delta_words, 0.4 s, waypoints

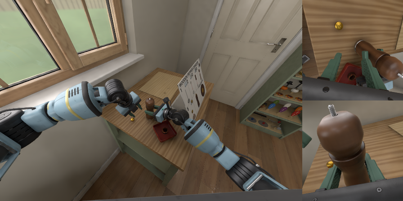R -11 485 426, -77 33 54, 58 0 82, 46. L -81 431 362, 25 92 29, 67 -39 63, 47. Base. Camera 566, 0 69 72, 100 0 0

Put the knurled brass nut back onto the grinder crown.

R right 0 tipaway 0 close 10 L left 24 down 27 away 20 tipnear 16 ccw 37 B500500500
